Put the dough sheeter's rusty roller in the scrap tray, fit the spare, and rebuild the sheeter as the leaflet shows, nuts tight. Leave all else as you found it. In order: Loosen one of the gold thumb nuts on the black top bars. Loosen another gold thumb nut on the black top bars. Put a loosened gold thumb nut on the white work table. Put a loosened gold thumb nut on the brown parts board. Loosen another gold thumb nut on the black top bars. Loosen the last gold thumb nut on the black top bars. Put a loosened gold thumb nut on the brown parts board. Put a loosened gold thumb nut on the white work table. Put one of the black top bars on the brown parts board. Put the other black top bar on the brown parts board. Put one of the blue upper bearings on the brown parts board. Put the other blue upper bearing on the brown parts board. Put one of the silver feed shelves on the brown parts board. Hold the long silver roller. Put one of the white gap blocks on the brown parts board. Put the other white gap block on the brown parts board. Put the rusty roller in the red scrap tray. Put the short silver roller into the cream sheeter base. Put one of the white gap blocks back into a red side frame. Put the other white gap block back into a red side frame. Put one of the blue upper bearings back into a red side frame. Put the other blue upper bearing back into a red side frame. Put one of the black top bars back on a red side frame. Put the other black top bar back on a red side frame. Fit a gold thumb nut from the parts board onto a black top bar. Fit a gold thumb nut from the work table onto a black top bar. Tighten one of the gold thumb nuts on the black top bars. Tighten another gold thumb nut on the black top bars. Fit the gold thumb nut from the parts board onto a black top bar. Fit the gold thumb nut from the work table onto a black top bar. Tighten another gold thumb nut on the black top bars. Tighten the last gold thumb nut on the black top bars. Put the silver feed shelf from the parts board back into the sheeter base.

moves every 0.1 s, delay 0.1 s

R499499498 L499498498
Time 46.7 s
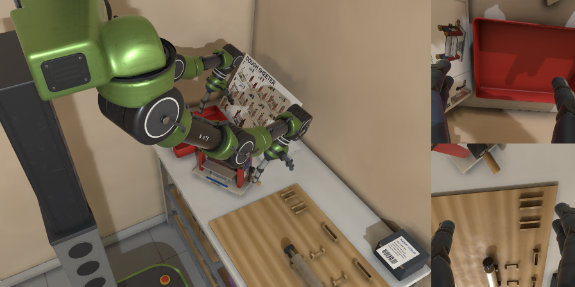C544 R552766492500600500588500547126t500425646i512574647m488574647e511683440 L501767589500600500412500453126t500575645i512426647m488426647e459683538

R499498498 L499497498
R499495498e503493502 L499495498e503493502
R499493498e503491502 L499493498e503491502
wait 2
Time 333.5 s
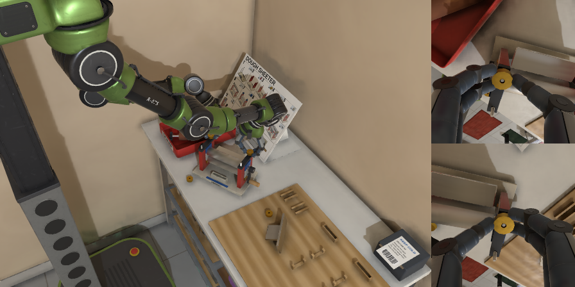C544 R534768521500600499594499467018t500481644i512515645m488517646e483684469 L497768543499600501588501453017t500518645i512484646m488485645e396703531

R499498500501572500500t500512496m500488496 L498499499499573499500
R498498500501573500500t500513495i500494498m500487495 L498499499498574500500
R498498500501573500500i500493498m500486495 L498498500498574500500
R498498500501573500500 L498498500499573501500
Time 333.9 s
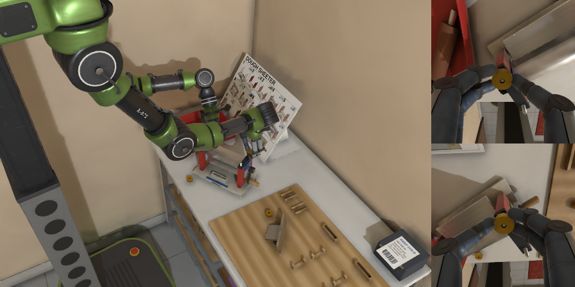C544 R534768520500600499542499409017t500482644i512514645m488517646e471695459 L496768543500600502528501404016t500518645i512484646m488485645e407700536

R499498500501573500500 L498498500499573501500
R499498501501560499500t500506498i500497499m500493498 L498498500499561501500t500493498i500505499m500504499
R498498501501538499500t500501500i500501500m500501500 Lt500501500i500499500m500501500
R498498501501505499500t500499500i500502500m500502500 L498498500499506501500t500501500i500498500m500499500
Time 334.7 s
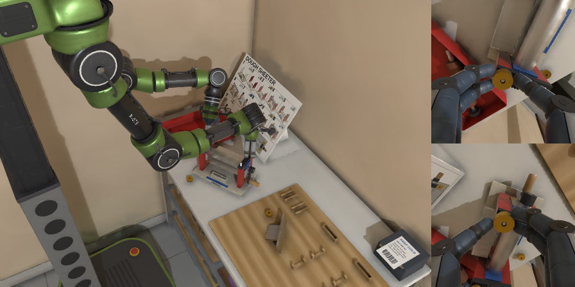C544 R534768520500600499497499400025t500478645i512519646m488521647e461700454 L497768543500600501481501402024t500522645i512480646m488481646e419693538

R499498501501427501500t500496501 L499499499499427500500t500504500
R498498500501426501500t500498501i500504501 L499499499499427499500m500497500
R498498500501426501500 L499499499500427499500
R498498499500428501500t500507500i500492500m500494499 L499499499500428499500t500492500i500508500m500507500
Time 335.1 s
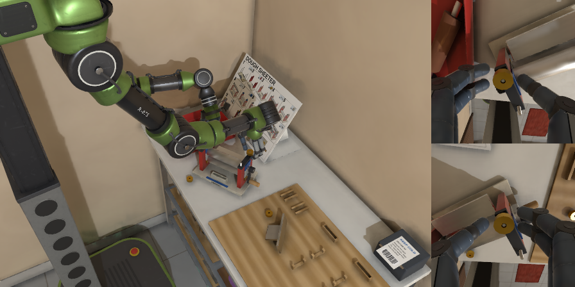C544 R534768521501600500570499428037t500473645i512527646m488526647e473694460 L496768543499600501558501418035t500527645i512474646m488475646e405700535

R498498499500430501500t500511500i500489500m500494500 L499499500500430498500t500499500i500501500m500501500
R497497499499439502500t500505500i500495500 L500498499500439497500t500499500i500501500
R497497500499459502500t500502500i500495500m500495500 L501498499500460497500t500496500i500504500m500504500
Rt500499500m500494500 L501498499500479498500t500496500i500504500m500504500
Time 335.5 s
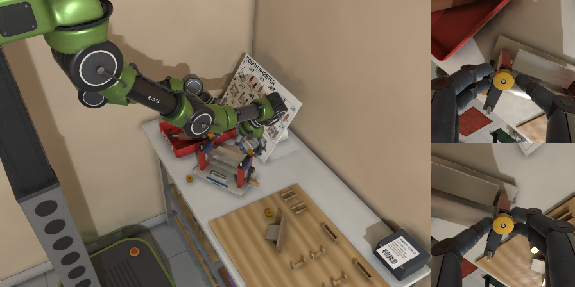C544 R534768521501600500600499495024t500479646i512519647m488521647e484683470 L496768544499600500598501479030t500524645i512477646m488476646e395704531

R498498499t500505499i500497499m500498499 Lt500496500i500504500
Rt500510497i500494498m500495498 Lt500496500i500504500m500504500
Rt500516494i500490496m500491496
Rt500515494i500489496m500490496 Lt500497499i500502499m500502499
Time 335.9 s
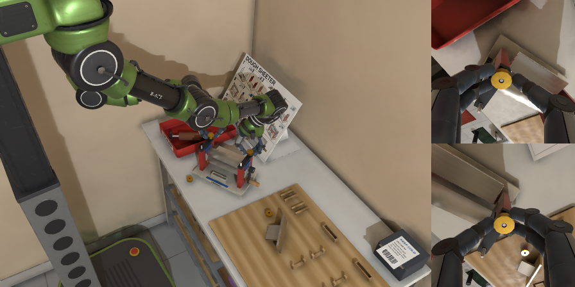C544 R533768520499600500600501506019t500481645i512516646m488518646e486679474 L497767544500600500600500491020t500519645i512482646m488480646e394704530

R499498499500501500500t500515494m500489496 L499500499500502500500t500492497i500505498m500506498
R500498499500517499500 L498500499500517500500t500489495i500508497m500509497
R500498499500537499500t500514495 L498500499500537501500t500491496i500506498m500507498
R500499499500555499500 L498500499500555500500t500491497m500507498
R500498499501566500500 L498499498500566500500t500489496i500506498m500507498
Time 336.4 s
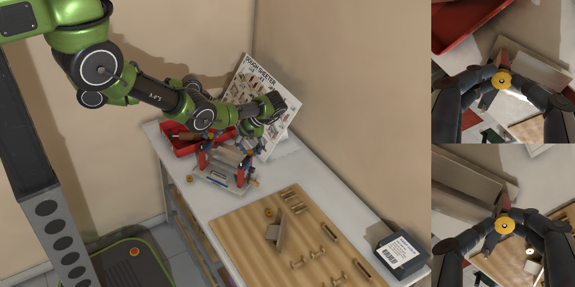C544 R533768521500600499600500492017t500482645i512515646m488517646e485682472 L497768543500600500597500476017t500518644i512484645m488482646e395704531

R500498499501572500500 L498499498500571499500t500488496i500507498m500508498
R499498499501574500500 L498499499499574499500t500486495i500508498m500509497
R499498499501575500500 L498499499499575500500
R499499499501575500500 L498499499498575500500
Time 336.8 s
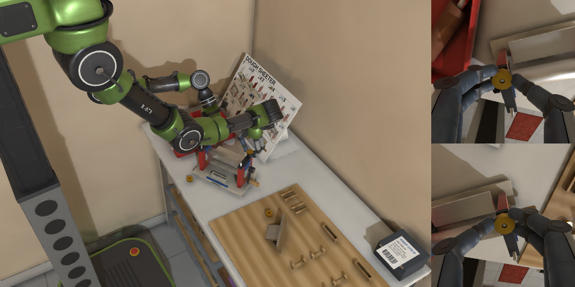C544 R534768521501600499568499426017t500482645i512515646m488517646e475692462 L497768543500600502555501417017t500518644i512485646m488483646e404701535

R499499499501575500500 L498499500499574501500
R498499499501574499500i500492497m500491497 L497499500499574501500t500487495i500507497
R498498500502560499500t500507498i500496499m500496499 L497499500499560501500t500494498i500503499m500504499
Rt500499500i500501500m500501500 Lt500501500i500499500m500499500
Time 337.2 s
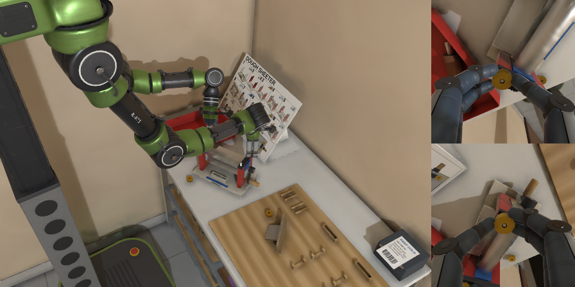C544 R534768520499600498492498400017t500482645i512515646m488517646e463699455 L496768543501600501477502403016t500518644i512485646m488483646e418694538

R498498500502503499500t500498500i500502500m500502500 L498499500499503501500t500502500i500498500m500498500
R497499500500470500500t500497500i500503500m500503500 L499499500500470501500t500503500i500497500m500497500
R497499500500446500500t500497500i500503500m500503500 L499499500500446500500t500503500i500496500m500497500
R497499501500433500500t500493500i500509500m500507500 L499499500500433500500t500507500i500492500m500494500
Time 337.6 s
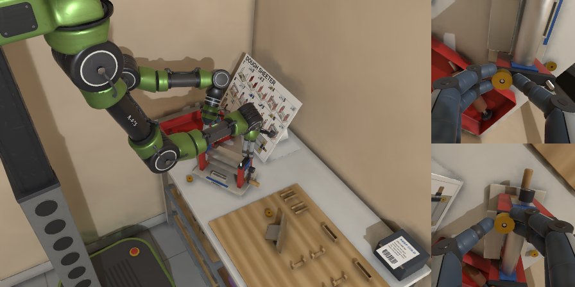C544 R534768520500600499474499404022t500479645i512517646m488519646e459701453 L496768543500600501459501409021t500520645i512483646m488481646e421692538

R499498501501429500500 L499499500499429500500i500492501
R499498501502427500500 L499499499499427499500t500504501m500496501
R499498500501427501500 L499499499499427499500t500502501
R498498500501427501500t500501500 L499499499500427499500i500501500m500500501
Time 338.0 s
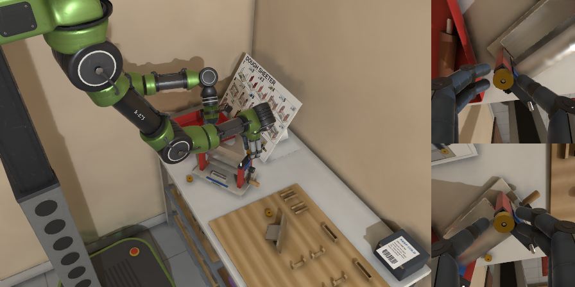C544 R534768520501600499547498412035t500473645i512525646m488525646e470695459 L496768543499600501533501405034t500527645i512475646m488475646e409699536

R498497500500428501500t500509500i500491500m500491500 L499498499500428499500t500492500i500505500m500505500
R498497500500430502500t500502499i500499500m500499500 L499498500500430498500t500489500m500506500
R498497500500441502500t500502500i500499500m500499500 L500498499500442497500t500495500i500505500m500506500
R497498500500462501500t500504500i500496500m500496500 L501498499500463497500i500505500m500506500
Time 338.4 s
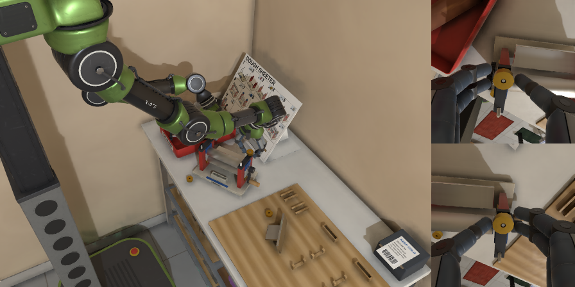C544 R534768520501600500596499472027t500478645i512521646m488522646e482685468 L496768543498600500591502458026t500522646i512478647m488478647e397703532

R497498499500482501500t500504500i500496500m500496500 L500499499i500505500m500505500
R497499499499495500500t500504500m500496500 L500499499500495499500t500494498i500502499m500502499
R499498499499509500500t500503500i500496500m500496500 L499499499501509500500t500489497i500505498m500505498
R499499500500530500500t500505498i500497499m500496499 L499500499501529501500t500485494i500509496m500509496
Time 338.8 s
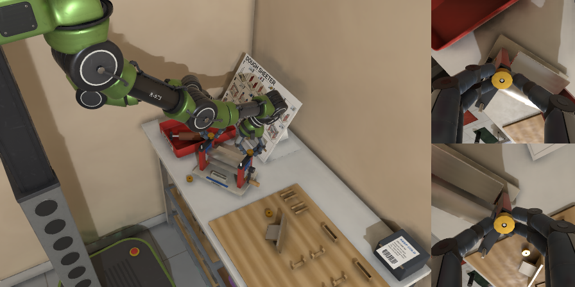C544 R533768520500600500600500505022t500480645i512519646m488520646e486680473 L497768543500600500599500489020t500520645i512482647m488482647e394704530

R500499500500549500500t500508497i500495498m500494498 L498500499500548501500t500485494i500510496m500510496
R499499499500562500500 L498499499500562500500m500510496
R499498500500568500500t500508497i500497499m500495498 L498499499499569499500i500509497
R499498500501572500500t500509497i500496499m500494498 L498499499499573499500
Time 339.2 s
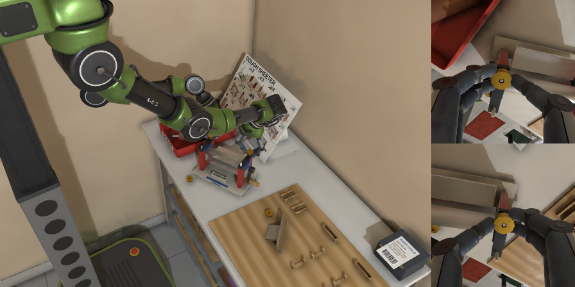C544 R534768520500600499593500463018t500482645i512516645m488518646e481686467 L497768543499600501587502450016t500517644i512484645m488484646e398703532

R499498500501573499500t500511496i500495499m500493498 L498499500498574500500
R499498500501574499500t500512495i500494498m500492497 L498499500498574500500
R499498500501573499500t500513495i500493498 L498499500498574500500
R499498500501573499500t500512495m500492497 L498498501499574501500
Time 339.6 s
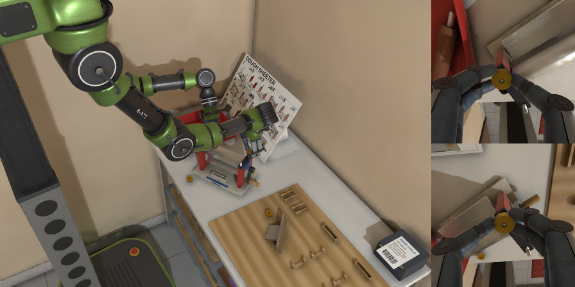C544 R534768521500600498539499408017t500483644i512515645m488517646e469696458 L497768543500600501524501403016t500517644i512484645m488484646e409698536

R499498500502566499500t500509497i500495498m500494498 L497498501499567501500t500491497i500505498m500506498
R499498500502546499500t500502500i500499500m500499500 L498498500499546501500t500498500i500501500m500501500
R498498500502518499500t500499500i500501500m500501500 L498498500499517501500t500501500i500499500m500499500
R498498500501482499500t500498500i500503500m500503500 L499498500499482501500t500502500i500497500m500497500
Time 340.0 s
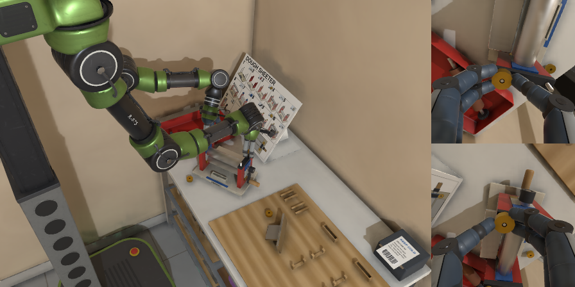C544 R534768520499600499468499405017t500482644i512516645m488517646e459701453 L496768543501600501454501411017t500518645i512484645m488484646e422692538

R498499500500454499500t500497500i500504500m500504500 L499499500500455500500t500503500i500496500m500497500
R498499501500437500500t500495500i500507500m500506500 L499499500500438500500t500505500i500494500m500494500
R499498501501430500500t500492500i500507500m500506500 L499499500500430500500t500507500i500493501m500493501
R499498501501427500500i500506501 L499499500499427500500
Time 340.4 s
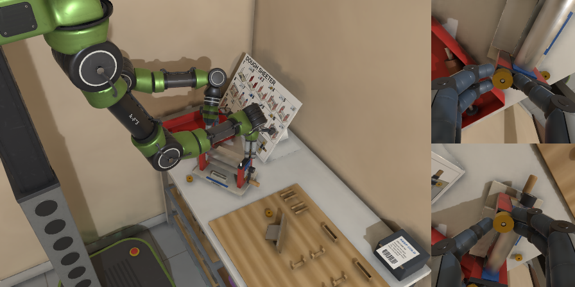C544 R534768520500600499501499400025t500478645i512520646m488521646e463699455 L496768543500600501485501401025t500522645i512480646m488480646e417695538

R499498500501427500500m500503501 L499499499499427499500m500496500
R498498500501427501500t500499501 L499499499500427499500i500498500m500498500
R498498500500427501500t500505501i500495501m500495501 L499498499500428499500t500494500i500505500m500505500
R498497500500429501500t500511500i500494500m500490500 L499498499500429498500t500489500m500508500
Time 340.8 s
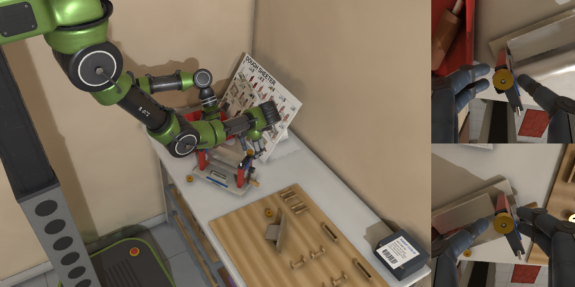C544 R534768520501600500573499431037t500472645i512525646m488526647e475692462 L496768543498600501561502421036t500528645i512475646m488474646e403701535

R498497499500435501500t500510500m500494500 L500498499500435498500t500499500i500501500m500501500
R497497499500454502500t500505500i500494500m500494500 L500499499500454497500t500495499i500505499m500505499
R497498499t500501499i500498499m500499499 Lt500491496i500509497m500508497
R498499499499491501500t500506497i500495498m500495498 L500499499500491499500t500485494i500513496m500512496
